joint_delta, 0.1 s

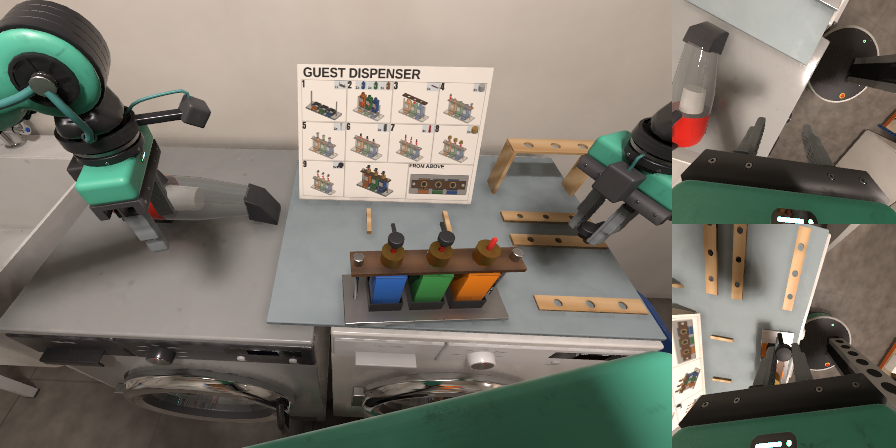R joints 118 94 -97 135 104 -106 -55, 337 -421 230, -1 1 -100, -99 -15 0, 22. L joints 103 45 -84 124 -74 97 -8, 443 158 251, 0 0 -100, -100 -3 0, 54. Torso joints 631. Base. Camera 130 -17 569, 64 -13 -76, -20 -98 0

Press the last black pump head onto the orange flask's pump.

R488447512511521519368490 B500500500
